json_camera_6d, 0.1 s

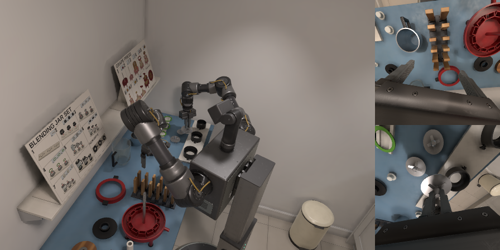R 1 9 2034, 1 90 44, 85 -24 47, 13. L -191 181 1552, -10 79 60, -55 45 -70, 110. Base. Camera 1364, 10 -79 -60
{"right": {"position": [0.001, 0.009, 2.034], "rotation": [-0.530, -0.374, 0.761, 0.848, -0.240, 0.473], "gripper": 0.013}, "left": {"position": [-0.191, 0.181, 1.552], "rotation": [0.827, 0.403, -0.392, -0.553, 0.454, -0.699], "gripper": 0.110}, "base": [0.000, 0.000, 0.000]}

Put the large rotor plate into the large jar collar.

{"right": {"position": [0.003, 0.018, 2.002], "rotation": [-0.475, -0.281, 0.834, 0.878, -0.206, 0.431], "gripper": 0.000}, "left": {"position": [-0.190, 0.180, 1.551], "rotation": [0.827, 0.404, -0.392, -0.553, 0.455, -0.698], "gripper": 0.110}, "base": [0.000, 0.000, 0.000]}
